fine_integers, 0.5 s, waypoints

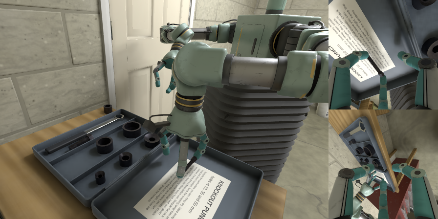R 461 105 885, 33 58 -74, -94 11 -33, 47, tips 0 -32 146, 27 16 146, -27 16 146. L 463 408 799, 0 0 -100, 71 -70 0, 77, tips 0 46 146, 41 -23 147, -40 -23 147. Camera 573 751 1116, -15 -88 -45, -99 14 5
46055,10451,88490,-17136,17133,2447,4728,0,-3195,14650,2720,1584,14616,-2722,1583,14616,46332,40837,79914,28959,12104,64,7659,0,4583,14649,4059,-2282,14678,-4019,-2336,14668

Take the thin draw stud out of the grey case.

46107,10427,88469,-17128,17131,2461,4781,0,-3219,14655,2753,1597,14625,-2755,1597,14625,46432,40803,77832,28972,12121,53,6146,0,4614,14642,3159,-2182,14578,-3220,-2146,14570
